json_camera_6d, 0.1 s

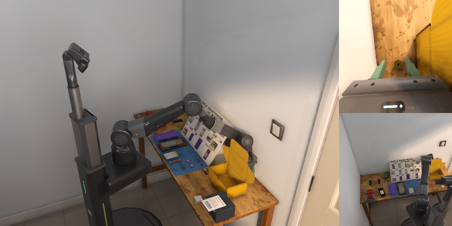R 456 370 1701, 13 97 22, -92 20 -33, 56. Base. Camera 1195, -1 -87 -49
{"arm": {"position": [0.456, 0.370, 1.701], "rotation": [0.365, 0.157, -0.918, -0.921, 0.202, -0.332], "gripper": 0.056}, "base": [0.000, 0.000, 0.000]}

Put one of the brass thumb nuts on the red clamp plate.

{"arm": {"position": [0.457, 0.381, 1.707], "rotation": [0.365, 0.156, -0.918, -0.921, 0.203, -0.332], "gripper": 0.056}, "base": [0.000, 0.000, 0.000]}
